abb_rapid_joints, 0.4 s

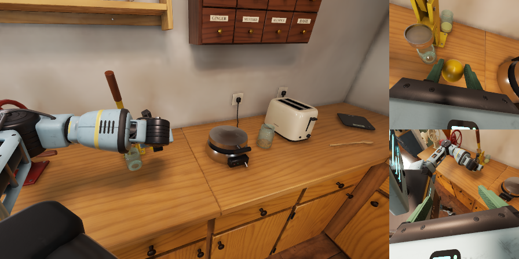R joints 115 33 -39 95 -49 90 -9, 313 -87 1482, -11 82 -56, 99 14 1, 110. L joints 109 62 -106 115 41 -91 -78, 512 426 1084, 52 56 -65, 73 -69 -1, 48. Torso joints 505. Camera 111 41 1455, 77 39 -51, 46 -89 0
T_ROB_R: MoveAbsJ [114.8,33.5,-39.2,95.4,-48.8,89.6,-9.4], vmax, fine, tool0;
T_ROB_R: g_MoveTo 110.0;
T_ROB_L: MoveAbsJ [109.1,62.2,-105.5,115.3,41.3,-91.4,-77.5], vmax, fine, tool0;
T_ROB_L: g_MoveTo 48.5;
Set_torso [505.0];

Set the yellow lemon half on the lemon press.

T_ROB_R: MoveAbsJ [114.9,33.5,-39.2,95.4,-48.8,89.7,-9.5], vmax, fine, tool0;
T_ROB_L: MoveAbsJ [111.1,71.6,-103.6,117.0,42.8,-97.3,-78.2], vmax, fine, tool0;
T_ROB_L: g_MoveTo 38.6;
